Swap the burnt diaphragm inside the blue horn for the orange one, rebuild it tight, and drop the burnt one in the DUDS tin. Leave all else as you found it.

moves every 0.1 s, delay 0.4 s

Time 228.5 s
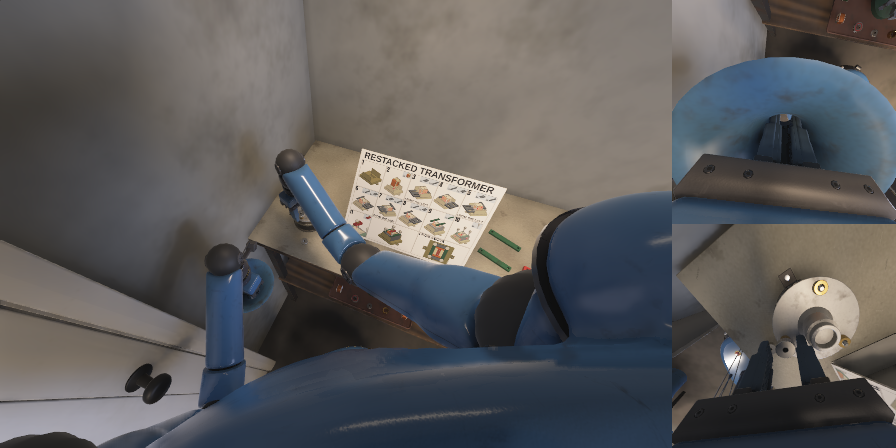C557 R474677372500600500568500573033e518633307 L441690309500600500592500460013e448654233 E483557

R500499500500475500500
R500500500500453500500
R500500499500443500500
R500500499500441500500
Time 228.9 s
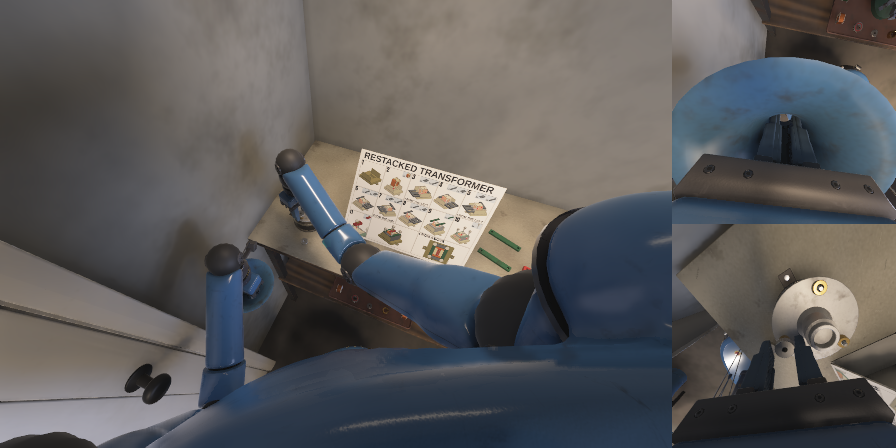C557 R474677372500600500568500573029e518633307 L441690309500600500592500460013e448654233 E483557

R500500500500441500500
R500499500500441500500
R500499500500441500500
R501500500500441500500
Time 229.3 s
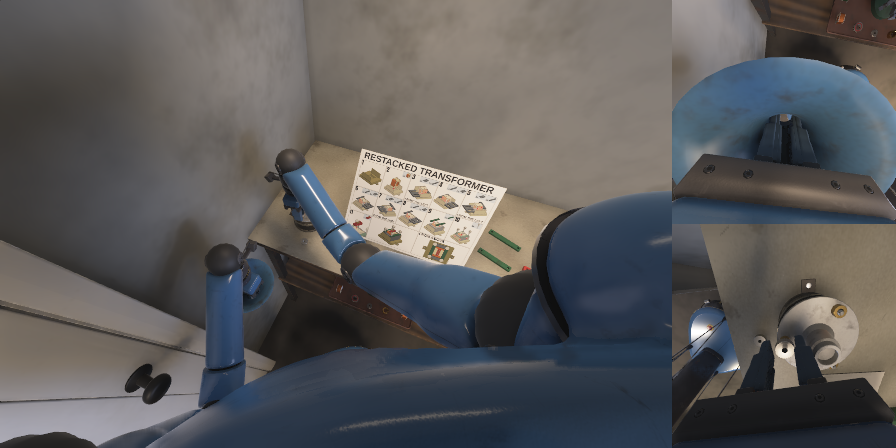C557 R473677372500600500516500599029e518633307 L441690309500600500592500460013e448654233 E483557

R501500500500441500500
R500499499500441500500
R500499499500441500500
R500500500500440500500
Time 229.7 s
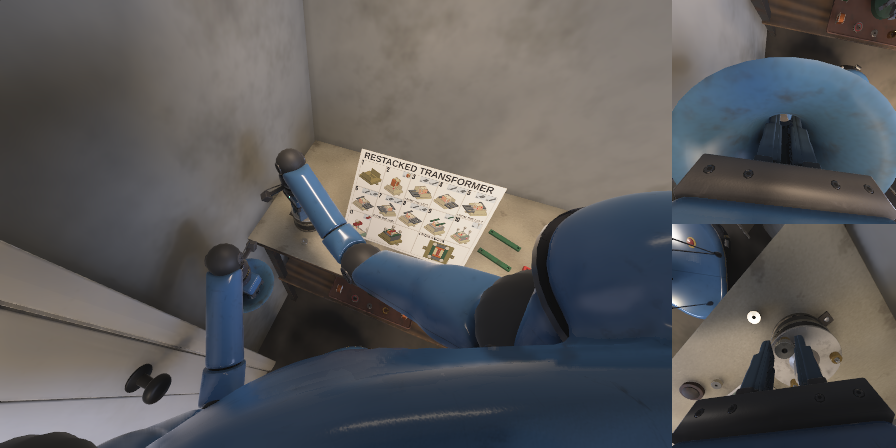C557 R473677372500600500433500574029e518633307 L441690309500600500592500460013e448654233 E483557

R500500500500441500500
R500499500500441500500
R500500500500441500500
R500500500501441500500
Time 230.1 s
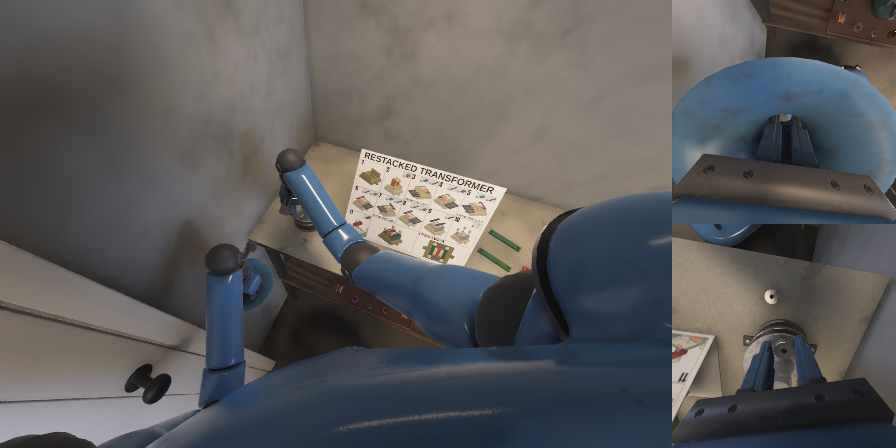C557 R473677372500600500400500495029e518633307 L441690309500600500592500460013e448654233 E483557

R501500499501441500500
R501500499500441499500
R500499500500440499500
R499499500500440500500
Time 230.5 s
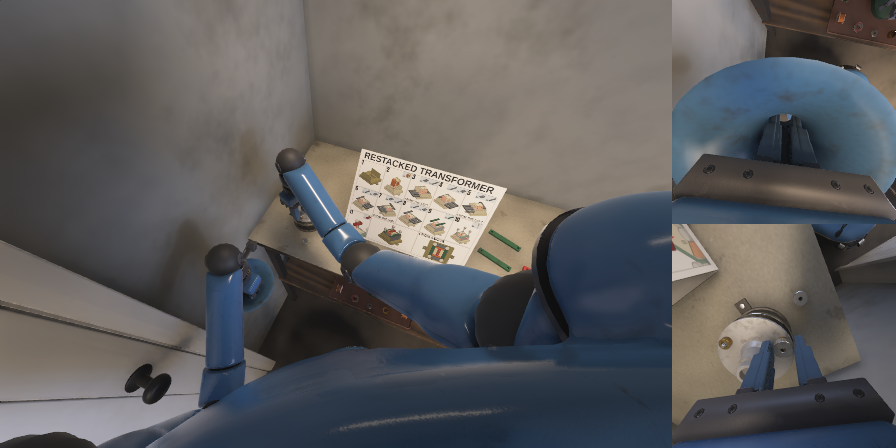C557 R473677372500600499442499419029e518633308 L441690309500600500592500460013e448654233 E483557

R500500500500441500500
R500500500500441500500
R500500499500441500500
R500499499500441500500
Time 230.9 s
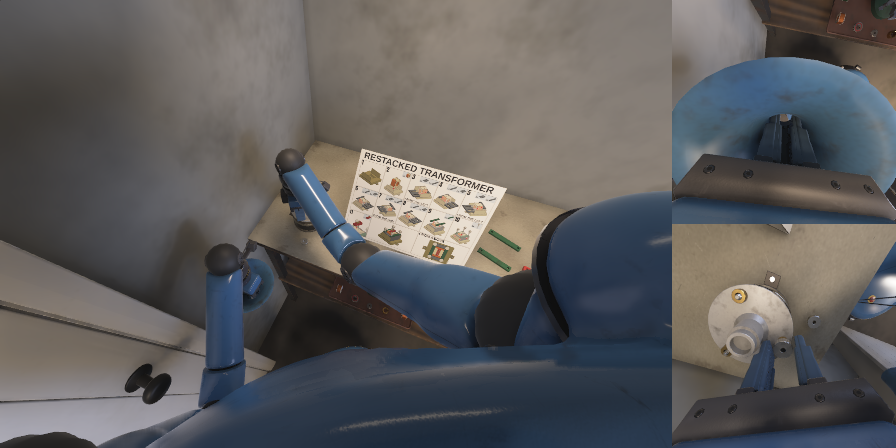C557 R474677372501600500527500404029e518633307 L441690309500600500592500460013e448654233 E483557

R501499500500441500500
R500500500500445500471
R500500500500464500500
R500500500500485500500
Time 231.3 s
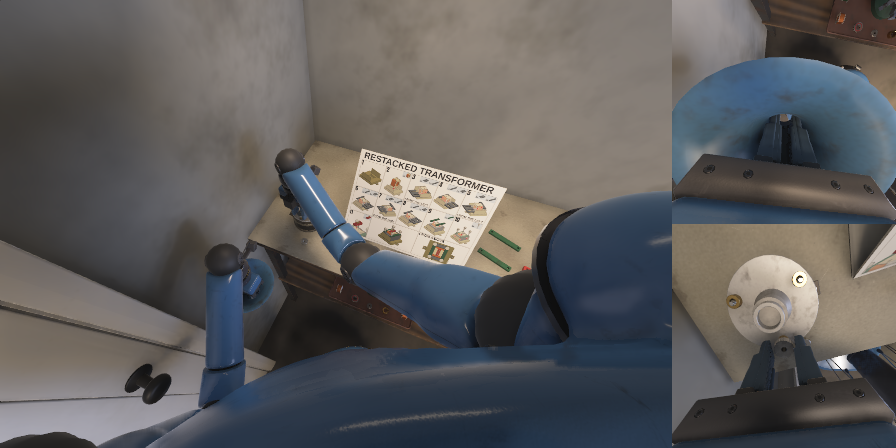C557 R473677372500600500592500461029e518633307 L441690309500600500592500460013e448654233 E483557

hold
R500499500
hold
hold
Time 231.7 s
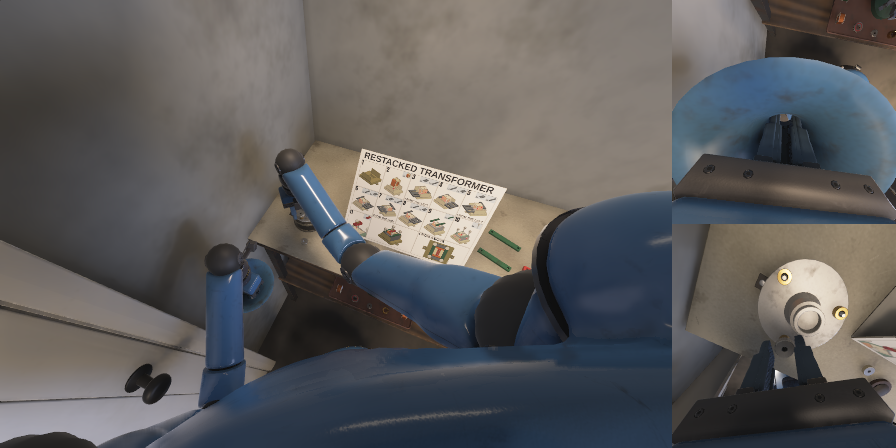C557 R473677372500600500594500534029e518633307 L441690309500600500592500460013e448654233 E483557

hold
hold
R500499500500524500500
R500499500500549500500
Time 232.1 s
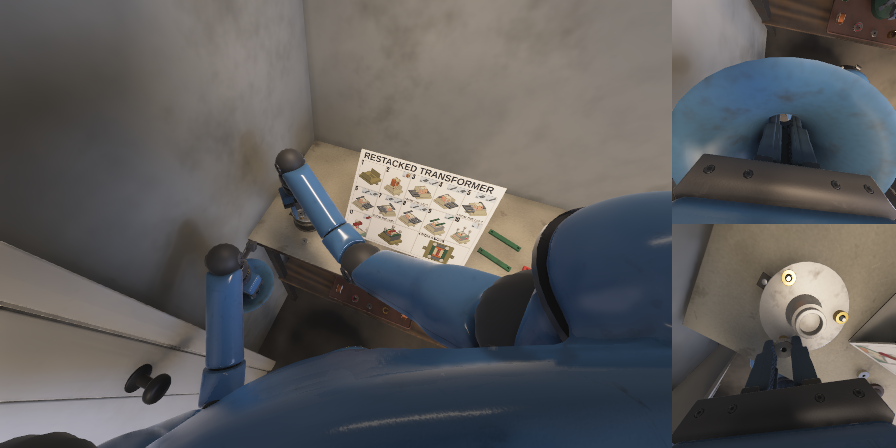C557 R474677372500600500593500537022e518633307 L441690309500600500592500460013e448654233 E483557

R500499500500559500500
R500499500500560500500
R500499500500559500500
R500499500501559500500
R500499500501560500500
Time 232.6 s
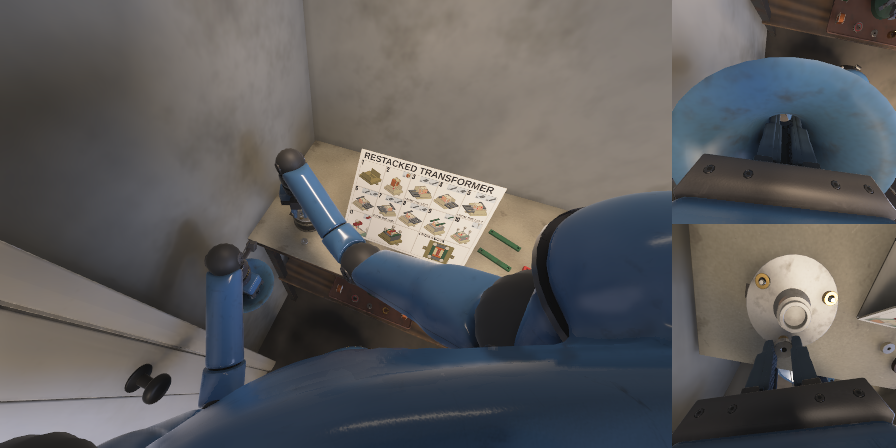C557 R474677372501600500600499491022e518633307 L441690309500600500592500460013e448654233 E483557

R500499500500560500500
R500499500500559500500
R500499499500559500500
R501499499500560500500
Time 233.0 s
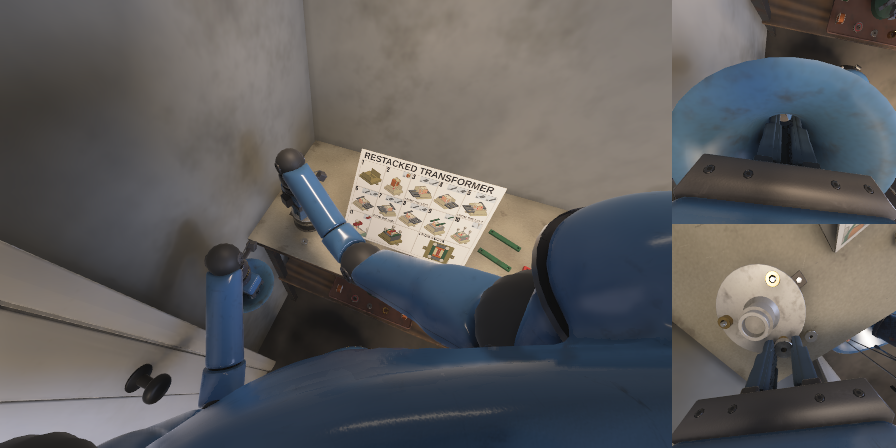C557 R474677372501600500555500416022e518633307 L441690309500600500592500460013e448654233 E483557

R501499499500560500500
R500499499500559500500
R500499499500559500500
R500499499500560500500
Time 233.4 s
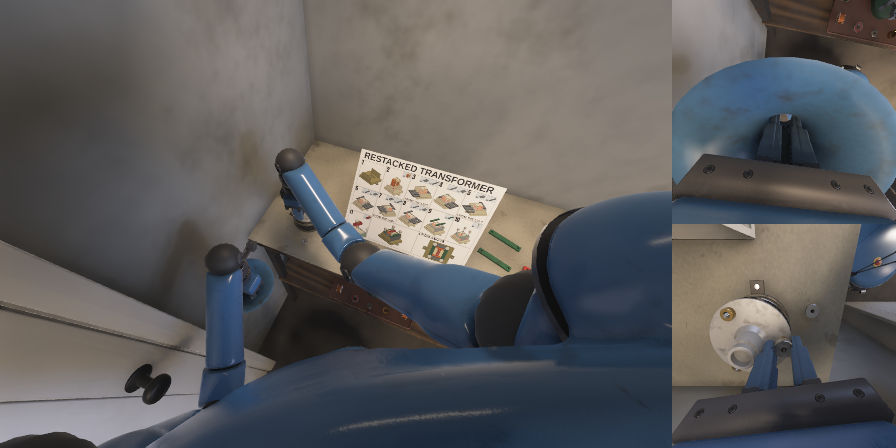C557 R474677372500600499469500405022e518632307 L441690309500600500592500460013e448654233 E483557

R500499499500560500500
R500499499500559500500
R500499499500559500500
R500499499500560500500
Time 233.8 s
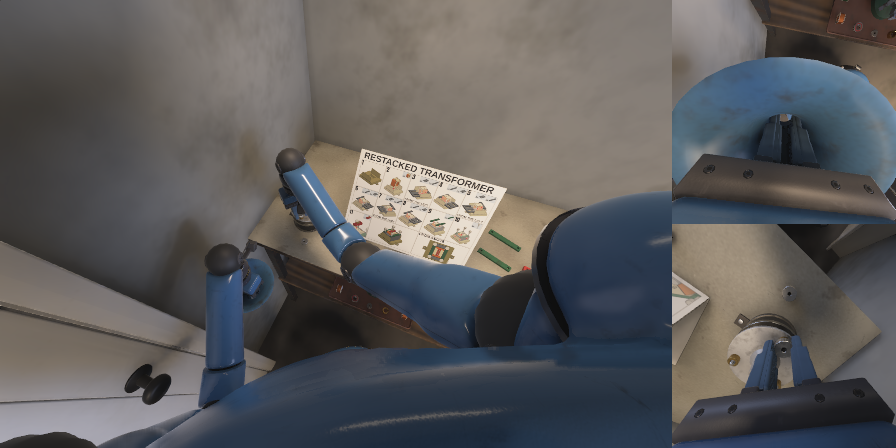C557 R474677372500600499406500465022e518633308 L441690309500600500592500460013e448654233 E483557

R500499499500560500500
R500499499500559500500
R500499499500559500500
R500499499500560500500
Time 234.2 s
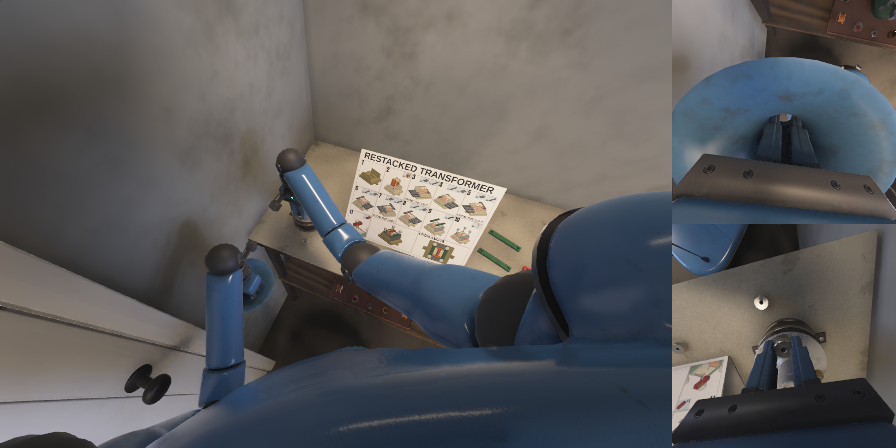C557 R474677372500600500421500561022e518633307 L441690309500600500592500460013e448654233 E483557

R499499499500560500500
R499499499500559500500
R499499499500555500510
R499499499500535500507
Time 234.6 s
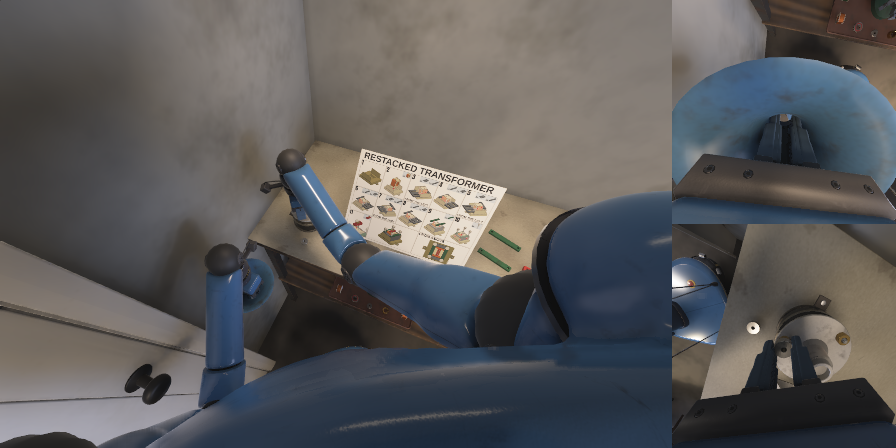C557 R474677372500600500487500599022e518633307 L441690309500600500592500460013e448654233 E483557

hold
hold
hold
R500500500500500500500
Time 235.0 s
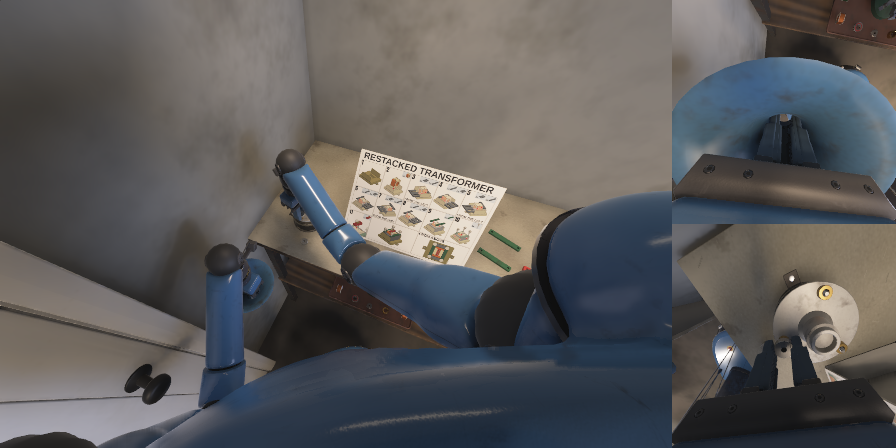C557 R474677372500600500567499574022e518633307 L441690309500600500592500460013e448654233 E483557

R500500500500496500500
R501500500500475500500
R501499500500453500500
R500500499500443500500
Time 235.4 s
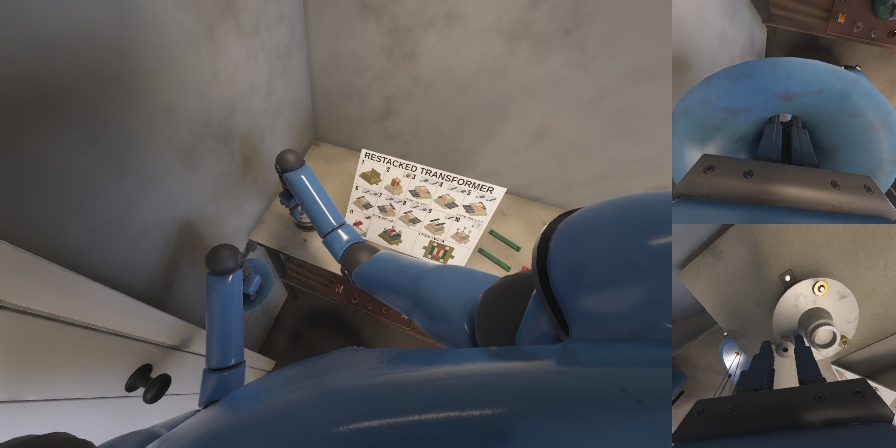C557 R473677372500600500568500574029e518633307 L441690309500600500592500460013e448654233 E483557

R500500499500441500500
R500500499500441500500
R500499500500441500500
R500499500500441500500
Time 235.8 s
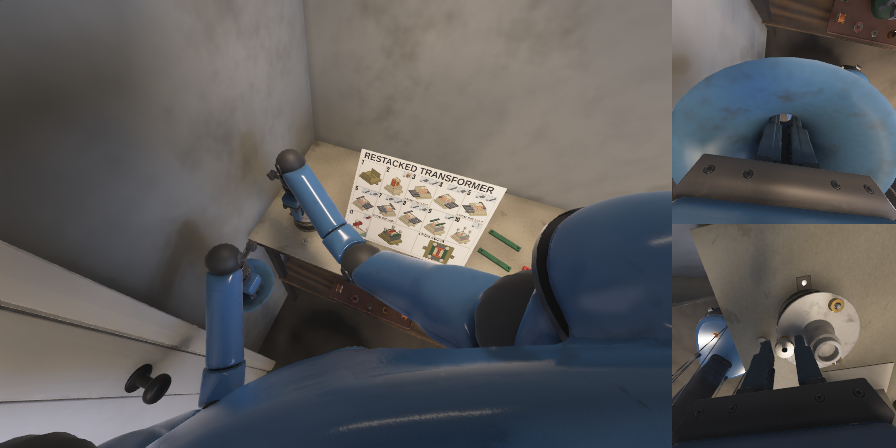C557 R474677372500600500527500596029e518633307 L441690309500600500592500460013e448654233 E483557

R500499500500441500500
R501500500500441500500
R501500500500441500500
R500500500500441500500
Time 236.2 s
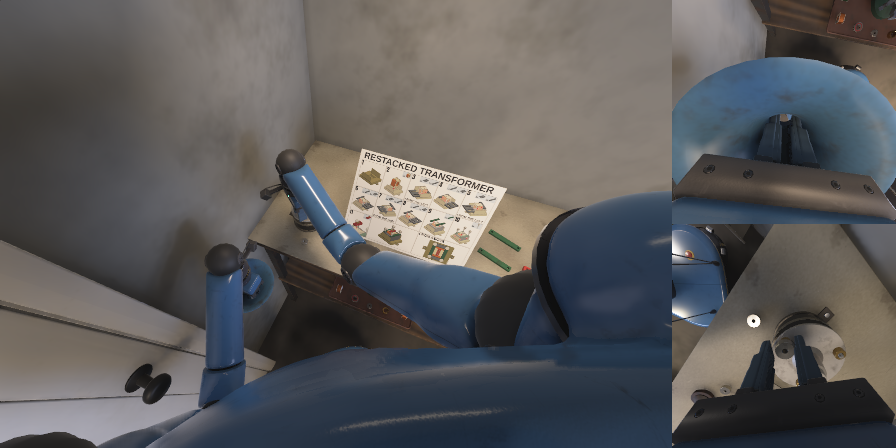C557 R473677372500600500433500574029e518633307 L441690309500600500592500460013e448654233 E483557

R500499500500440500500
R500499500500441500500
R500500499500441500500
R500500499501441500500
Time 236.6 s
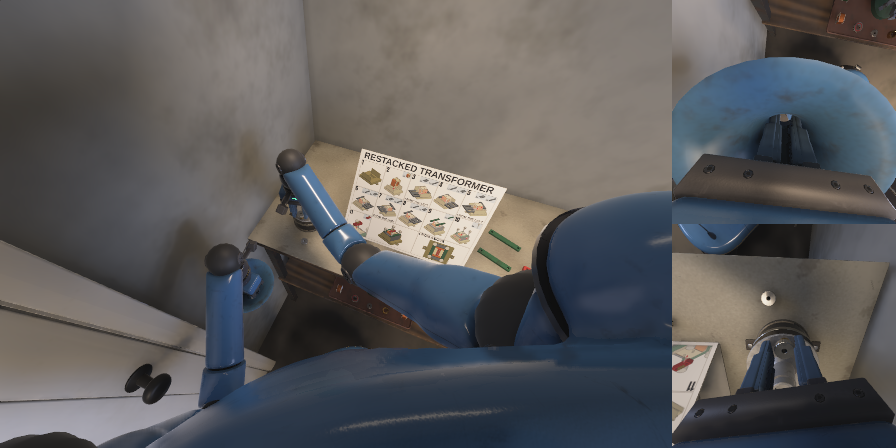C557 R474677372500600500400500506029e518633307 L441690309500600500592500460013e448654233 E483557

R500500500501441500500
R500499500500441499500
R500499500500441499500
R500500500500441500500
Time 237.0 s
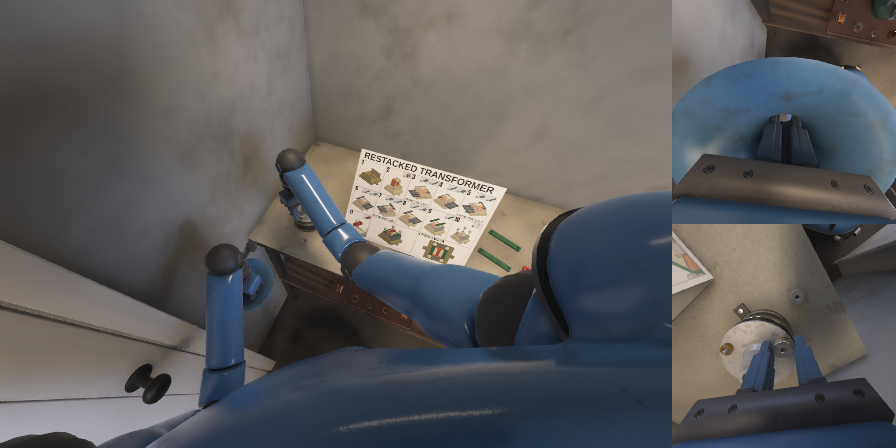C557 R473677372500600499433499426029e518633307 L441690309500600500592500460013e448654233 E483557

R501500499500440500500
R501500499500440500500
R500500500500441500500
R500500500500441500500
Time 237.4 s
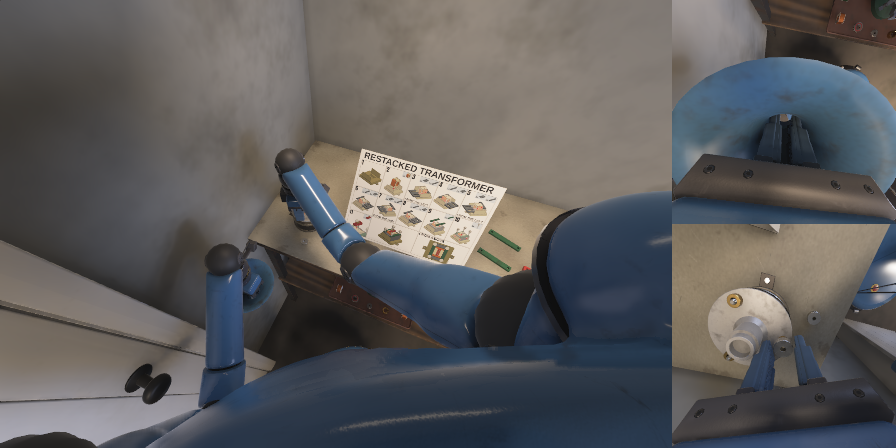C557 R473677372500600500516500401029e518633307 L441690309500600500592500460013e448654233 E483557

R500499500500441500500
R500499500500441500500
R500499500500445500471
R500500500500464500500
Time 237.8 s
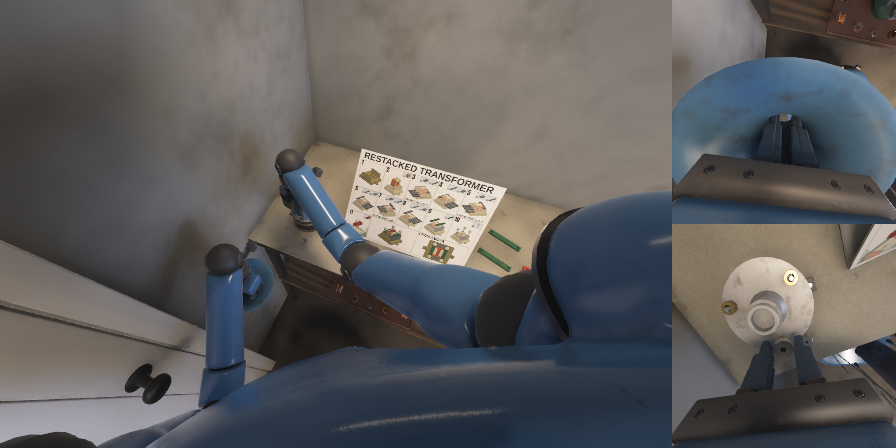C557 R474677372500600500587500451029e518633307 L441690309500600500592500460013e448654233 E483557

R500500500500485500500
R500500500500496501500
hold
R500499500500500500500
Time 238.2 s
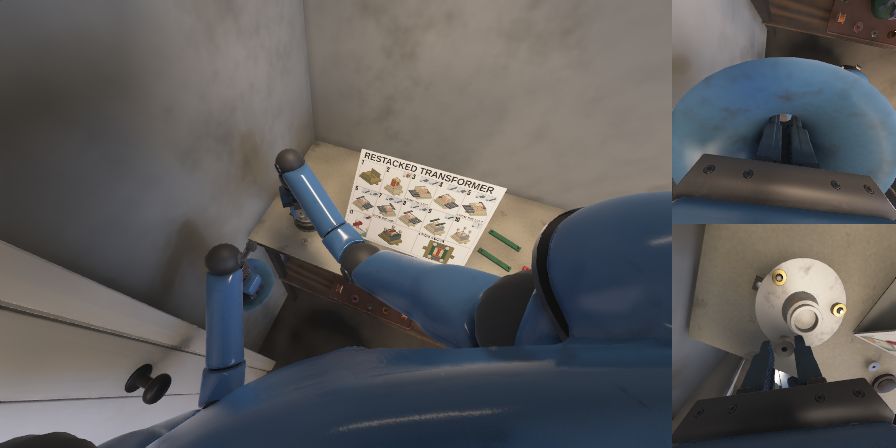C557 R474677372501600500595499531029e518633307 L441690309500600500592500460013e448654233 E483557

hold
hold
hold
hold
hold
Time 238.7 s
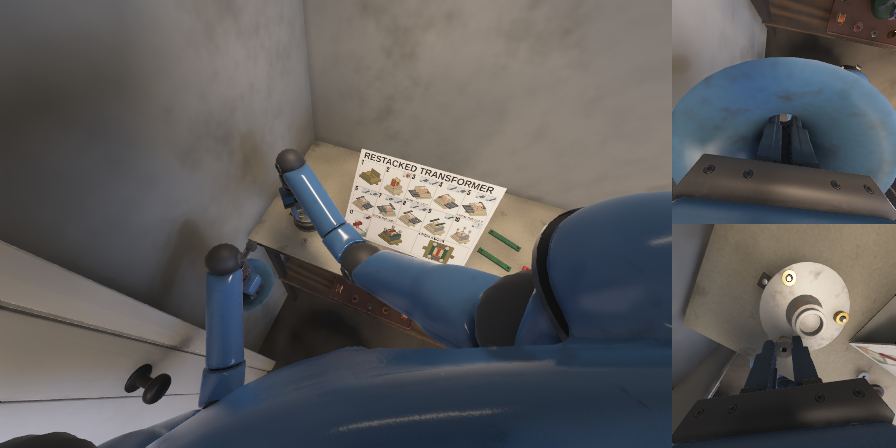C557 R474677372500600500593500537024e518633307 L441689309500600500592500460013e448654233 E483557

R499499500
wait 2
R499499500500525500500
R500499500500550500500
R500499500500559500500
R500499500500560500500
R500499500500559500500
R500499500500559500500
R500499500500560500500
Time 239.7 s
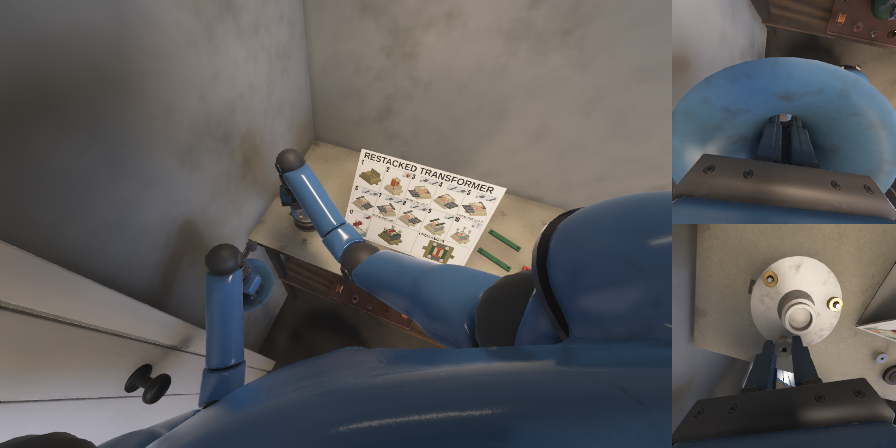C557 R474677372500600500600500502024e518633307 L441689309500600500592500460013e448654233 E483557

R500499500500560500500
R500499500500560500500
R500499499500559500500
R500499499500559500500
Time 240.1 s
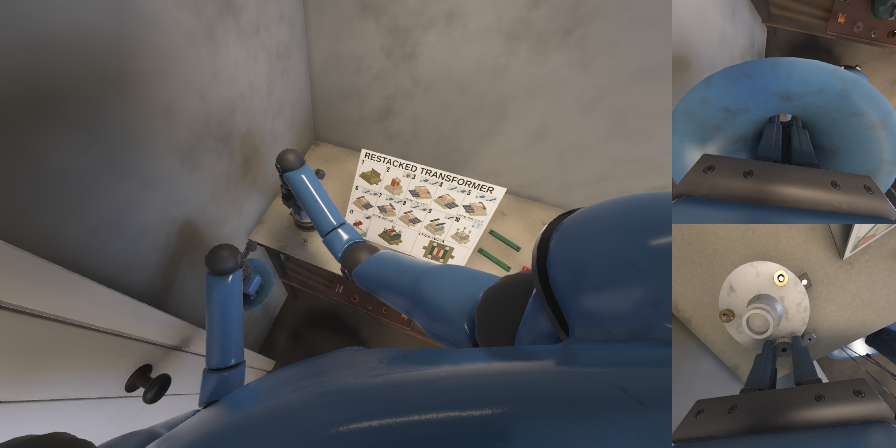C557 R474677372500600500564500423024e518633307 L441690309500600500592500460013e448654233 E483557

R500499499500560500500
R500499499500560500500
R500499499500559500500
R500499499500559500500
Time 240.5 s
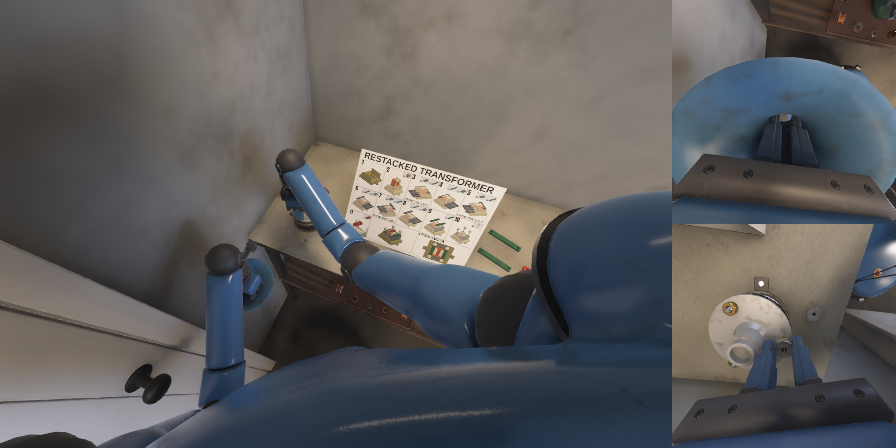C557 R474677372500600500479500402024e518633307 L441690309500600500592500460013e448654233 E483557

R500499499500560500500
R500499499500560500500
R500499499500559500500
R500499499500559500500
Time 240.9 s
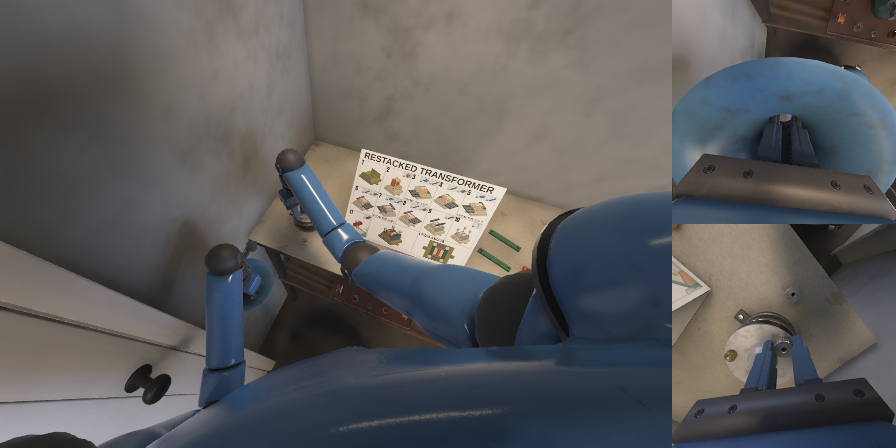C557 R474677372500600500411500455024e518633307 L441690309500600500592500460013e448654233 E483557

R500499499500560500500
R500499499500560501500
R500499499500559500500
R499499499500559500500
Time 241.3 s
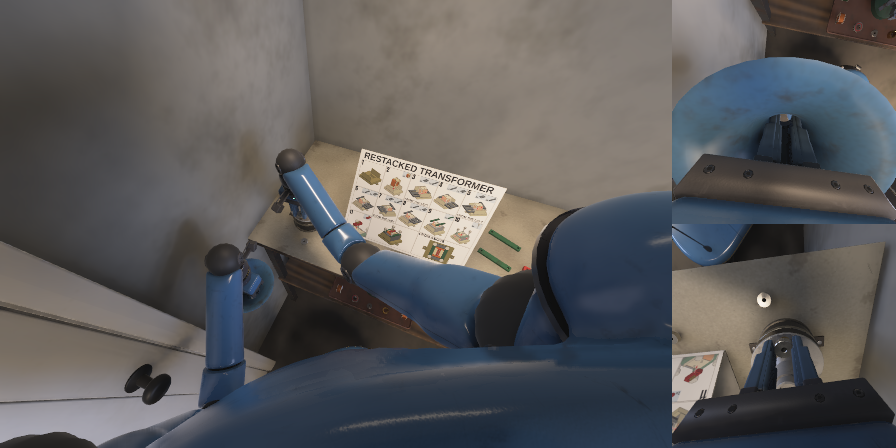C557 R474678372500600500409500542024e518633307 L441690309500600500592500460013e448653233 E483557

R499499499500560500500
R499499499500560500500
R499499499500555500510
R499499499500534500505
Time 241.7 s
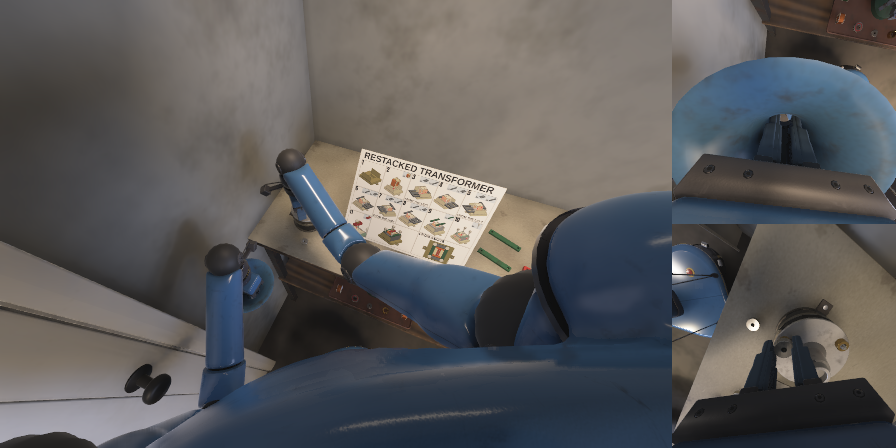C557 R474678372500600500476500597024e518633307 L441690309500600500592500460013e448654233 E483557

R499499499500512500500
hold
hold
R500499500500500500500
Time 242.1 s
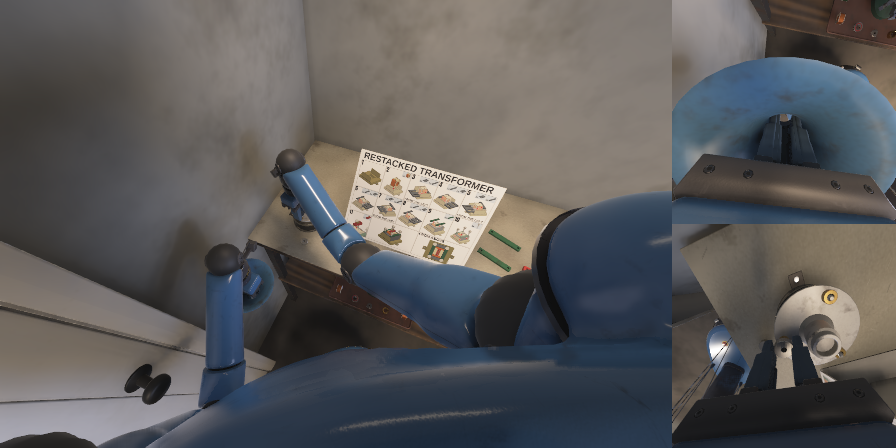C557 R474678372500600500559500580024e518633307 L441690309500600500592500460013e448654233 E483557

R500499500500497500500
R501500500500479500500
R501500499500459500500
R500500499500451500500
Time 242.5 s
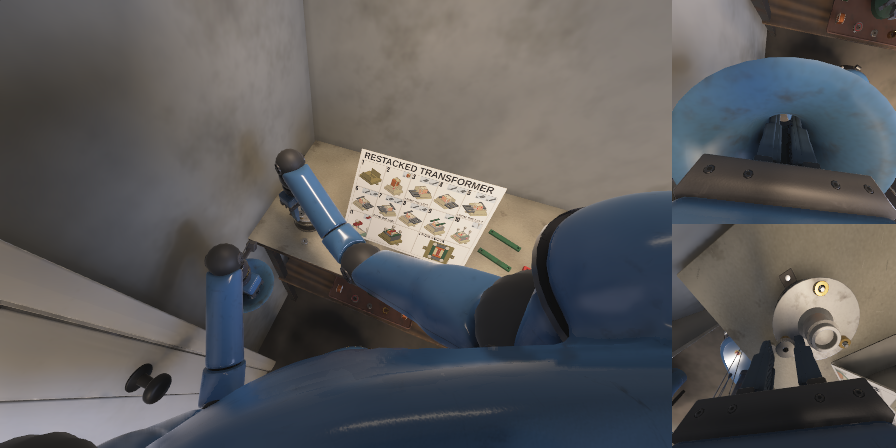C557 R473677372500600500568500574029e518633307 L441690309500600500592500460013e448654233 E483557

R500499500500450500500
R500499500500449500500
R500500500500449500500
R500500500500449500500
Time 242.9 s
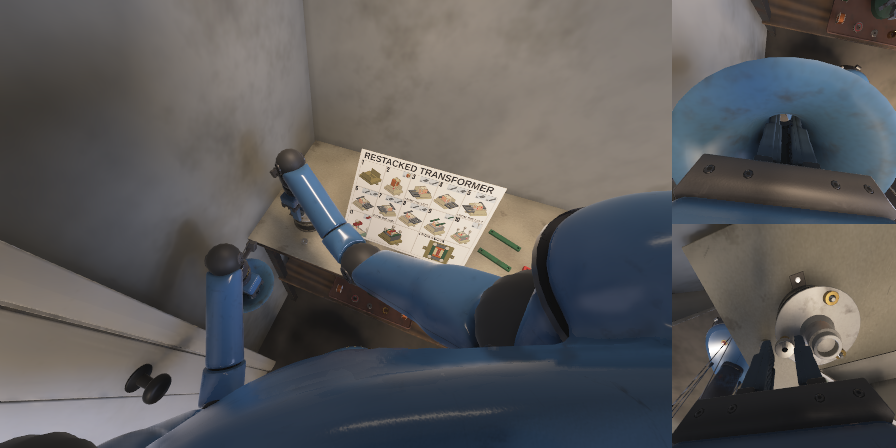C557 R474677372500600500542500591029e518633307 L441690309500600500592500460013e448654233 E483557

R500500500500449500500
R500499499500450500500
R501499499500453500471
R501500500500469500500
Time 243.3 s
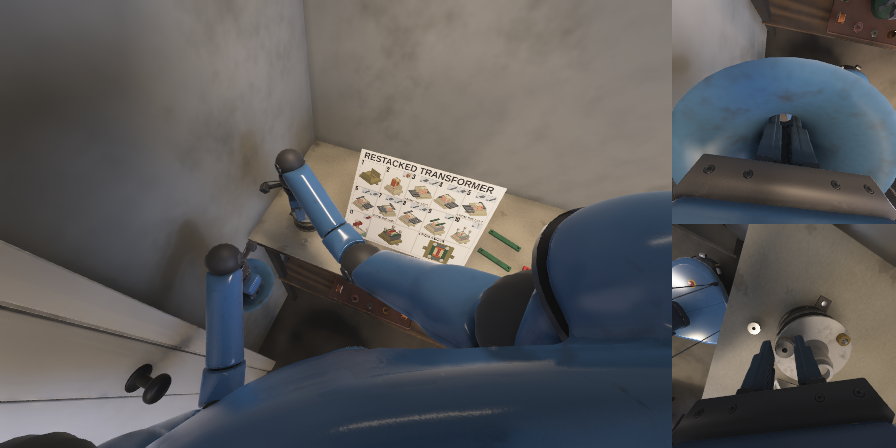C557 R473677372500600500467500594029e518633307 L441690309500600500592500460013e448654233 E483557

R501500501500486500500
hold
hold
hold
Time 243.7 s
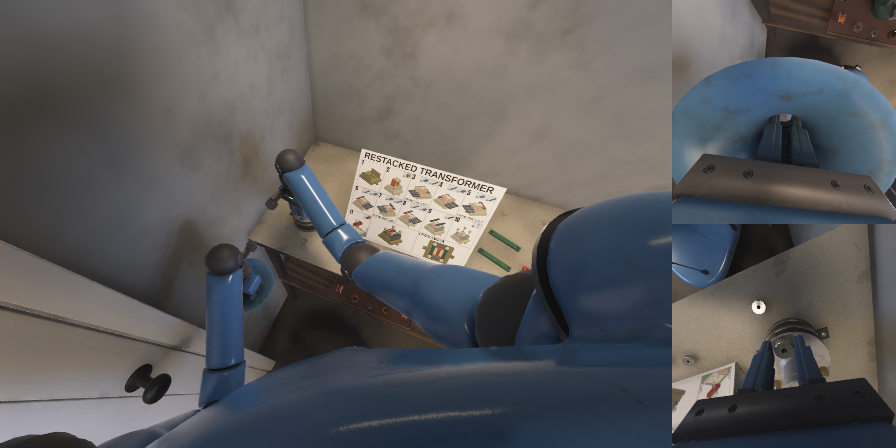C557 R474677372500600500409500542029e518633307 L441690309500600500592500460013e448654233 E483557

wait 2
R500499500500522500500
R500499500500544500500
R500499500500551500500
R500499500500551500500
